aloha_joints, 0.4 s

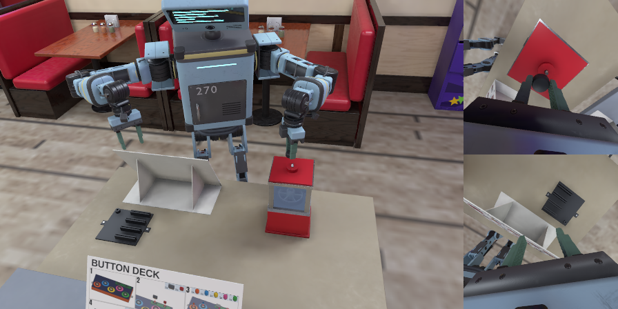R joints 92 80 -69 124 92 -91 19, 375 -372 348, 15 8 -99, 41 -91 -1, 60. L joints 100 32 -78 77 87 -99 137, 553 208 338, -1 -1 -100, 100 3 -1, 33. Torso joints 499. Base. Camera 1537 -127 1074, -81 10 -58, 15 99 -5
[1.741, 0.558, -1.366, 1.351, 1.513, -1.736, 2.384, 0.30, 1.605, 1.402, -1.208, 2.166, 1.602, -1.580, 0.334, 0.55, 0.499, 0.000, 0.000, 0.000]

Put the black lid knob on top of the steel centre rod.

[1.716, 0.587, -1.368, 1.307, 1.479, -1.713, 2.427, 0.21, 1.605, 1.402, -1.208, 2.166, 1.602, -1.581, 0.334, 0.55, 0.499, 0.000, 0.000, 0.000]
